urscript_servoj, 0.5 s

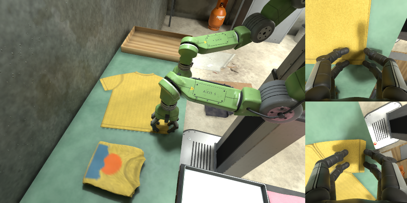R joints -28 -44 66 61 149 100 20, 329 -65 816, 0 0 -100, -92 38 0, 36, tips 18 -26 146, 18 26 146, -18 26 146, -18 -26 146. L joints -2 -36 48 78 34 -108 46, 355 187 816, 0 0 -100, -99 -16 0, 34, tips 18 25 147, 18 -25 146, -18 -25 146, -18 25 147. Torso joints 815. Base. Camera 343 601 1455, 11 -64 -76, -97 -25 7
servoj([-0.4945, -0.7601, 1.1517, 1.0664, 2.5970, 1.7517, 0.3475]) # right
rq_move(183) # right
set_thumb([0.018, -0.026, 0.146]) # right
set_index([0.018, 0.026, 0.146]) # right
set_middle([-0.018, 0.026, 0.146]) # right
set_ring([-0.018, -0.026, 0.146]) # right
servoj([-0.0413, -0.6306, 0.8323, 1.3542, 0.5989, -1.8847, 0.8074]) # left
rq_move(187) # left
set_thumb([0.018, 0.025, 0.147]) # left
set_index([0.018, -0.025, 0.146]) # left
set_middle([-0.018, -0.025, 0.146]) # left
set_ring([-0.018, 0.025, 0.147]) # left
set_torso([0.815])
set_base([0.000, 0.000, 0.0000])

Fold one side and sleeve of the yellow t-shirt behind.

servoj([-0.4798, -0.7473, 1.1478, 1.0559, 2.5978, 1.7505, 0.3329]) # right
rq_move(206) # right
set_thumb([0.018, -0.019, 0.146]) # right
set_index([0.018, 0.020, 0.146]) # right
set_middle([-0.018, 0.020, 0.146]) # right
set_ring([-0.018, -0.020, 0.146]) # right
servoj([-0.0377, -0.6145, 0.8306, 1.3390, 0.6014, -1.8877, 0.8055]) # left
rq_move(210) # left
set_thumb([0.018, 0.018, 0.147]) # left
set_index([0.018, -0.019, 0.146]) # left
set_middle([-0.018, -0.019, 0.146]) # left
set_ring([-0.018, 0.018, 0.147]) # left
set_base([0.000, 0.000, 0.0003])
